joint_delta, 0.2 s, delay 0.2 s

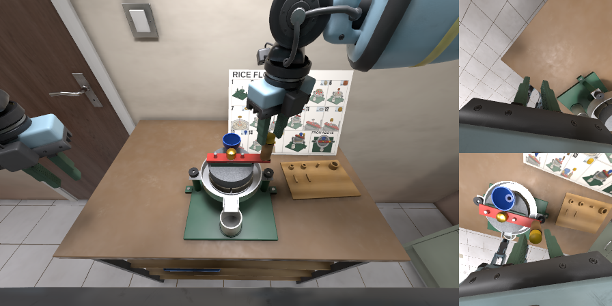R joints 144 26 -103 101 -63 86 41, 457 -89 241, 0 0 -100, 49 -87 0, 36. L joints 149 72 -108 126 -73 96 84, 372 335 202, 0 0 -100, 52 -86 0, 24. Torso joints 429. Base. Head 0 47. Camera 181 0 479, 68 0 -73, 0 -100 0

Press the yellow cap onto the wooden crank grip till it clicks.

R513500512487515520494500 B500500500 E500499
